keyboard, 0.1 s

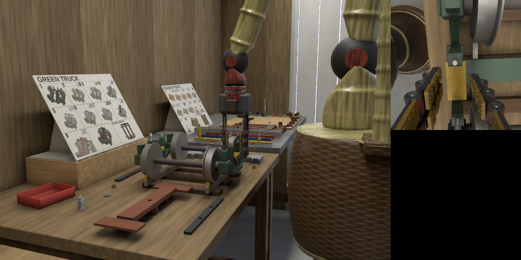R 122 250 1144, 0 100 0, -93 0 37, 42. Base. Camera 364, 0 16 99, 100 1 0

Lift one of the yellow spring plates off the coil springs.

> x22
